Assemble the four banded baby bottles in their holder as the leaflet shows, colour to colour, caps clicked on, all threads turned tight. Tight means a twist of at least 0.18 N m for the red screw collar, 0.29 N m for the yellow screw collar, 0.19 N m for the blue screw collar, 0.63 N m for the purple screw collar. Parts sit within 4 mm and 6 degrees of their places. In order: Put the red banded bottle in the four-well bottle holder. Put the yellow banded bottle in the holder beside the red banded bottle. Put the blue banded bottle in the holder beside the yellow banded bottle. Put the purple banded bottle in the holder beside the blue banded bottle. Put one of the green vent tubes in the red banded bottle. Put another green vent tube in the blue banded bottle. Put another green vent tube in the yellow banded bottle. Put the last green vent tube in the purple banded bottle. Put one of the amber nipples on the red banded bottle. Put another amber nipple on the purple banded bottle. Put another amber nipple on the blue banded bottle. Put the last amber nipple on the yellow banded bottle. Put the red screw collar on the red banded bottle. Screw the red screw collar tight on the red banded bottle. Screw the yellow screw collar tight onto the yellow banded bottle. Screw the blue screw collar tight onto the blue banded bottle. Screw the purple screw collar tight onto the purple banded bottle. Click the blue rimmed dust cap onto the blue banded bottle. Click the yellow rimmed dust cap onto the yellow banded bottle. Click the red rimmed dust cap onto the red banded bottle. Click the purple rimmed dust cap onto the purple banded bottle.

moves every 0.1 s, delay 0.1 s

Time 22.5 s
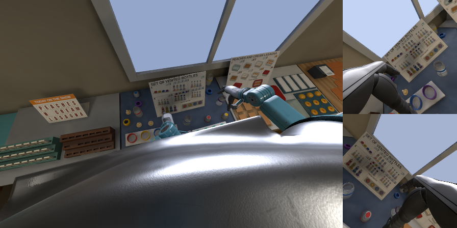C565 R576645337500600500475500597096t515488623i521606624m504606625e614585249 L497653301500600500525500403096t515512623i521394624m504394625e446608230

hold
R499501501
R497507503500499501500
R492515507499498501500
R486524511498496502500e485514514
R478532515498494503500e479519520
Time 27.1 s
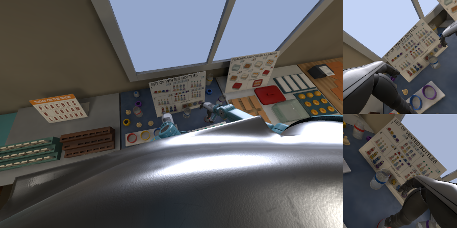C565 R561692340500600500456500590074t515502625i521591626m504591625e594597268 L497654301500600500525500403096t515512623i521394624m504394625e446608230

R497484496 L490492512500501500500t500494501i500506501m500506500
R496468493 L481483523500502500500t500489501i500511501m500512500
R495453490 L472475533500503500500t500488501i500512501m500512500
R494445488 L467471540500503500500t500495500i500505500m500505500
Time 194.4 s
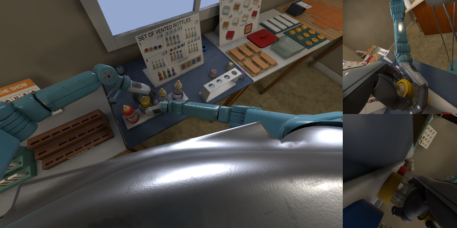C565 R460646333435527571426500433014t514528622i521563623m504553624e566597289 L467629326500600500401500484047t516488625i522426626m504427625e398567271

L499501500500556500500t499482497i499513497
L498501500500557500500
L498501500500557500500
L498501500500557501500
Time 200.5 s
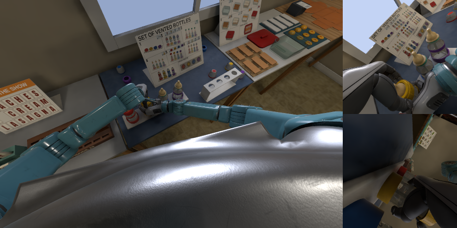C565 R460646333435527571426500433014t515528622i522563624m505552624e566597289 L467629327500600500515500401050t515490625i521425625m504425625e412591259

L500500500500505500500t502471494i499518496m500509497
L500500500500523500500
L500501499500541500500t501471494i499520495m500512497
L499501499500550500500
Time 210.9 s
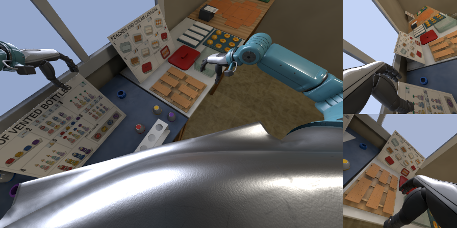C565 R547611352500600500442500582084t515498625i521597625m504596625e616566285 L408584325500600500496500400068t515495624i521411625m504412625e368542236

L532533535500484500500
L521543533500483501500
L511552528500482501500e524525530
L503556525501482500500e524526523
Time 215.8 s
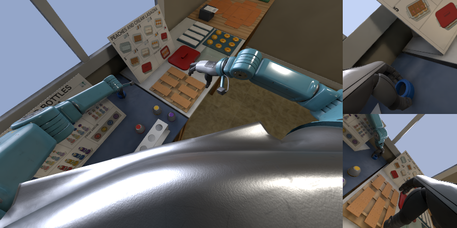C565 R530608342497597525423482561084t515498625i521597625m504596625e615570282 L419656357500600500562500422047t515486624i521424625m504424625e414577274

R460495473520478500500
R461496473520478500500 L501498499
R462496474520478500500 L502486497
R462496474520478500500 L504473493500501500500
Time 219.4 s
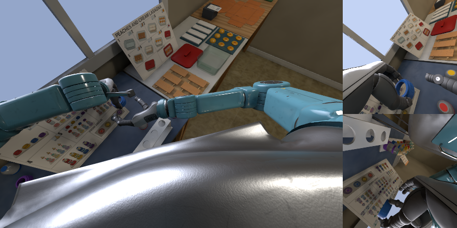C565 R459598299424527558439500421084t515498625i521597625m504596625e580582302 L446601310500600500541500409047t516486624i521424625m504424626e388564263

B455533521
B451536523
B448538524
B446539525
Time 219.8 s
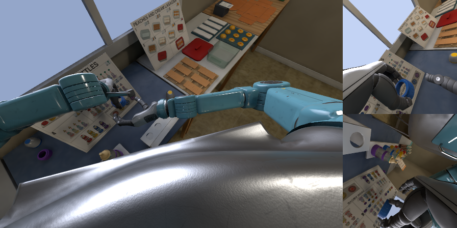C565 R459598299424527559439500421084t515498625i521597625m504596625e580582302 L446601310500600500541500409047t516486624i521424625m504424626e388564263

B446539525
B448538524
B451536522
B456533521
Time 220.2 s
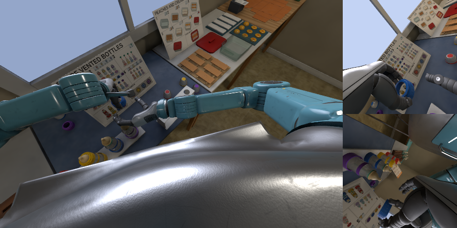C565 R459598300424527559439500421084t515498625i521597625m504596625e581582303 L446601310500600500541500409047t516486624i521424625m504424626e388564263

B461529518
B467524515
B475518512
B483512508
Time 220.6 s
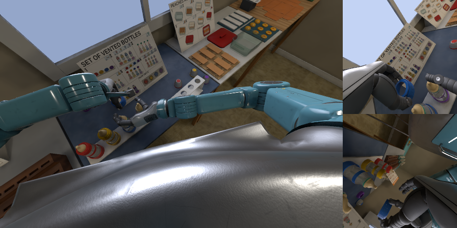C565 R459598300424527559439500421084t515498625i521597625m504596625e581582303 L446601310500600500541500409047t516486624i521424625m504424626e389564264

L501500502499500500500 B492506504
hold
hold
hold
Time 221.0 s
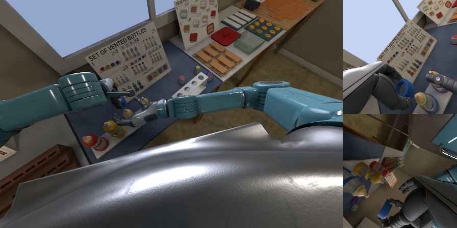C565 R459598300424527559439500421084t515498625i521597625m504596625e581582303 L446600310500600500541500409047t516486624i521424625m504424626e388564263

hold
R500502499
R500513500
R500527499
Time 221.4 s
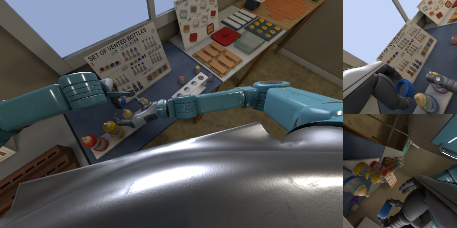C565 R459599300424527559439500421084t515498625i521597625m504596625e581582303 L446600310500600500541500409047t516486624i521424625m504424626e388564263

R500540498
R500548497
R500551498
R500549498
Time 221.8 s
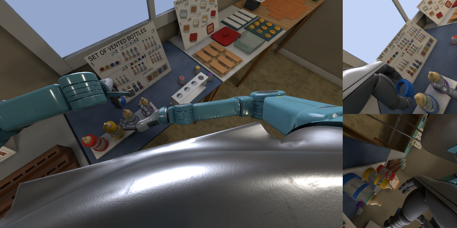C565 R459614299424527559439500421084t515498625i521597625m504596625e581588296 L446600310500600500541500409047t516486624i521424625m504424626e388564263

R500543498
R500537498
R500529499500500499500
R500521499
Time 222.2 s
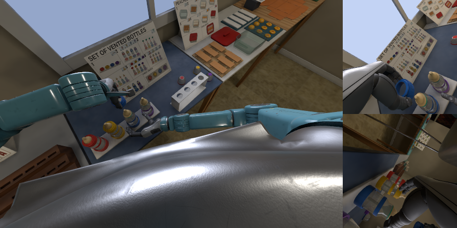C565 R459633298424527559439500421084t515498625i521597625m504596625e578595288 L446600310500600500541500409047t516486624i521424625m504424626e388564263

R500512500
hold
hold
hold
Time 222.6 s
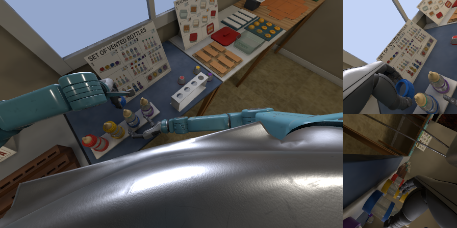C565 R459639298424527559439500421084t515498625i521597625m504596625e577597286 L446600310500600500541500409047t516486624i521424625m504424626e388564263

R490503507t500503500i500495500m500495500 L500514497t502474494i499517496m501510497
R480507515 L500528495t502472494i499518496
R472510521t500503500i500495500m500495500 L500537496m501511497
R470511524t500503500i500495500m500495500 L500538499
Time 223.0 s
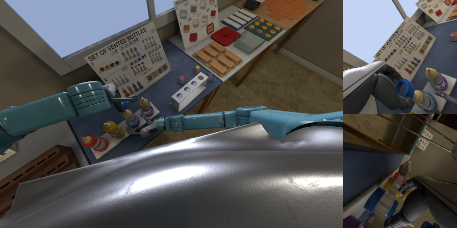C565 R454641302424528558439500421077t515500625i521592625m504592625e572597288 L446608309500600500541500409046t516485624i521424625m504424625e388566261

R471510523t500503500i500495500m500495500 L500538500
R474509520t500503500i500495500m500495500 L500536500e502510492
R479507516t500503500i500495500m500495500 L500529499e501507495
R485505512i500495500m500495500 L500520500
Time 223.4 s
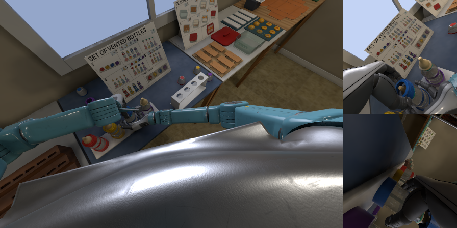C565 R442645311424527558439500421067t515504625i521586625m504586625e557596292 L446624309500600499541500409046t516485624i521424625m504424625e389572257

R492503506t500503500i500495500m500495500 L500510500
Ri500495500m500495500 L500503500
Rt500503500i500495500m500495500
Rt500503500i500495500m500495500
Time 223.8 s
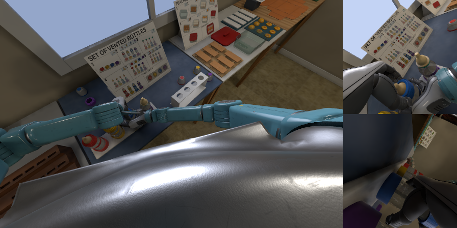C565 R439646313424527558439500421058t515507625i521580625m504580625e551595293 L446627309500600500541500409046t516485624i521424625m504424625e390574256

Rt500503500i500495500m500495500
Rt500504500i500495500m500495500
Rt500504500i500495500m500495500
Rt500504500i500495500m500495500
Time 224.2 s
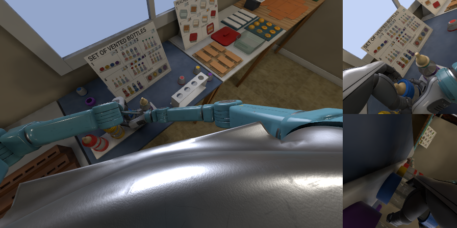C565 R439646313424528558439500421048t515510625i521574625m504573625e551595292 L446627309500600500541500409046t516485624i521424625m504424625e390574256

Rt500505500i500495500m500495500
Rt500505500i500495500m500495500
Rt500506500i500495500m500495500 Lt502474495i499516497m500509498
Rt500506500i500495500m500495500 Lt501476495i499515497
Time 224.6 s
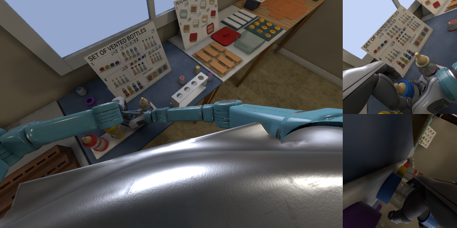C565 R439646313424528559439500421036t515516625i521567625m504567625e551595292 L446627309500600500541500409046t516485624i521424625m504424625e390574256

Rt500501500i501500500m500495500 Lt501478496i499514498m500508498
Ri500501500m500495500 Lt501479496i499513498
Rm500495500 Lt501480496
Rm500494500 Lt501480497i499512498
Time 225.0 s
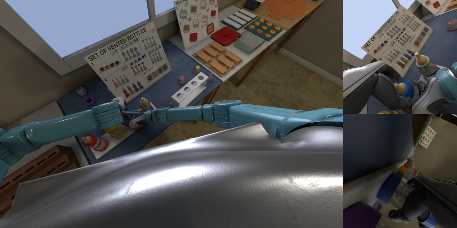C565 R439646313424528558439500421032t515517625i521567625m505561626e551595292 L446627309500600500541500409047t516486624i521424625m504424625e390574256

Rm500494500 Lt501481497m501507498
Rm500494500 Li500512498
Rm500494500
Rt500511499i500495499m500499499
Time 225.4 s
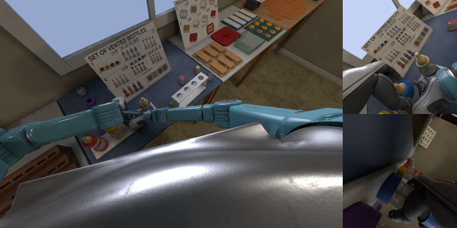C565 R439646313424528558439500421028t515517625i521567625m505554626e551595292 L446627309500600500541500409047t516486624i521424625m504424625e390574256

Rt501522496i500488497m500497497 L500500500500507500500
Rt502530491i499483494m500494495 L501501500500527500500
R500500500t502526493m500493496 L501501500500546500500
Rt501522494 L500501499499555499500e470464482
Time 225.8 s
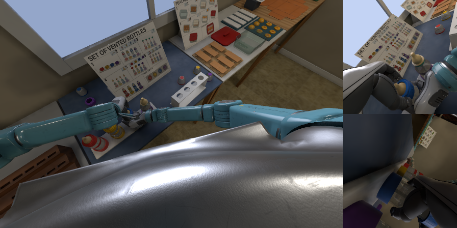C565 R439646314424528559439500421014t516527623i520562623m504550623e551595292 L447627309499600500517500401047t516486624i521424625m504424625e386571254

Rt501520495i500488497 L500501498499555499500
Ri500489497m500497499 L500501498500551499500
L500501498500546499500e492466508
L500501499500540499500
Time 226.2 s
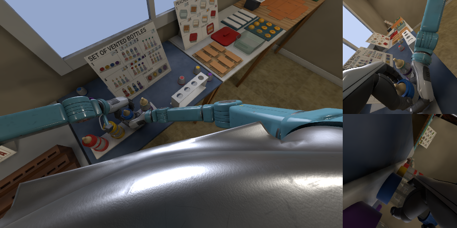C565 R439646313424527558439500421015t515526623i521562623m504550622e551595292 L447628308499600500444499417047t516486624i521424625m504424625e377557249

L500501500500533499500e505467524
L499501500500529500500
L499501500500528500500
L499501500499531500500e506510507
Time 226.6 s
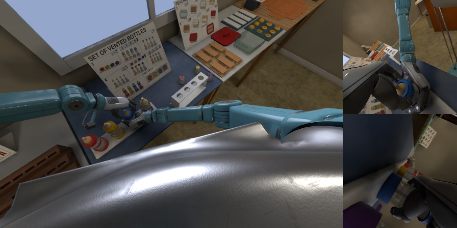C565 R439646313424527559439500421015t515526623i520561623m504550623e551595292 L447628308500600500412500452047t516486624i521424625m504424625e377544257

L500501499499536500500t499482497e507528502
L500501498499540500500
L499501499500546500500
L499501499500553500500
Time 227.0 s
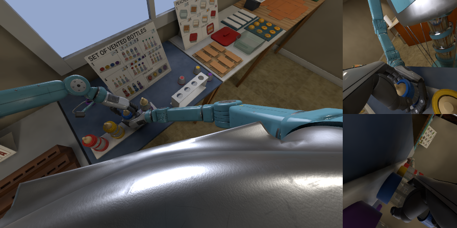C565 R439646314424528559439500421015t515526623i520561623m504550623e551595292 L446628308500600500400500503047t516486624i521424625m504424625e381550261

L499501499500556500500
L499501500499557500500e538503536
L499501500500557500500
L499501500500557500500
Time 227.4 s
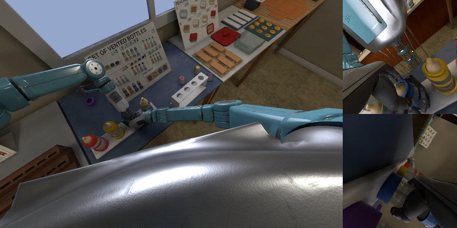C565 R439646314424528559439500421015t515526623i520561623m504550623e551595292 L446628308501600500433501574047t516486624i521424625m504424625e394554274

L499501500500557501500e537494526
L499501501500555501500e533489522
L499500501500537500500
L500500501500516500500
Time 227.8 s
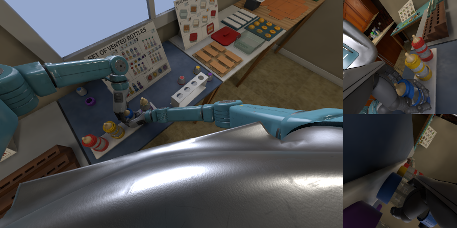C565 R439646313424528559439500421015t515526623i520561623m504550623e551595292 L446628308500600499506500600047t515486624i521424625m504424625e408551284

hold
Rt501522494m501498500
hold
hold
Rm500496498 L499501500500502500500t501489499i500507499m500504499
